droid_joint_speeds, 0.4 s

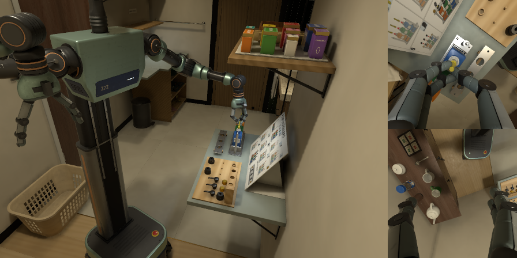R joints 27 100 126 -67 106 127, 331 -394 551, 0 0 -100, 0 100 0, 126, tips 0 -75 146, 12 74 147, -12 74 147. L joints 0 58 84 60 -78 44, 448 561 194, 15 -2 -99, -64 -76 -8, 0, tips 0 7 144, 12 -8 147, -12 1 143. Torso joints 897. Base. Camera 940 -649 882, -48 72 -51, 82 57 3

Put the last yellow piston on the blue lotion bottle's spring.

[-0.03, 0.06, 0.00, 0.02, -0.05, -0.02, 0.00, 0.000, 0.000, 0.000, 0.000, 0.000, 0.000, 0.000, 0.000, 0.000, 0.01, -0.05, -0.04, -0.04, 0.02, -0.04, 1.00, 0.000, 0.000, 0.000, 0.000, 0.000, 0.000, 0.000, 0.000, 0.000, 0.000, 0.000, 0.000, 0.000]
